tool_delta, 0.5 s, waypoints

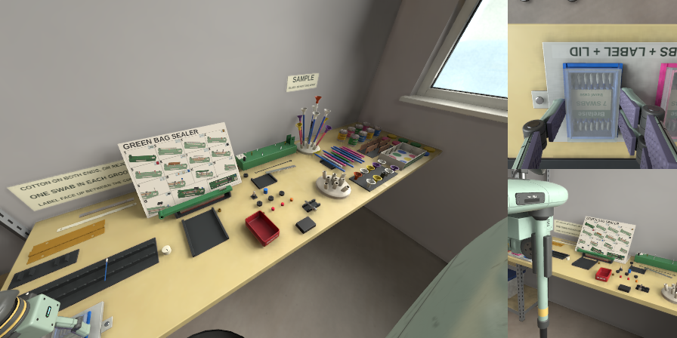R -419 521 74, 0 100 0, -86 0 -51, 59. Base. Camera 558, 0 59 80, 100 0 0

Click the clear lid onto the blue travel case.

R500500502500500500515 B500500500
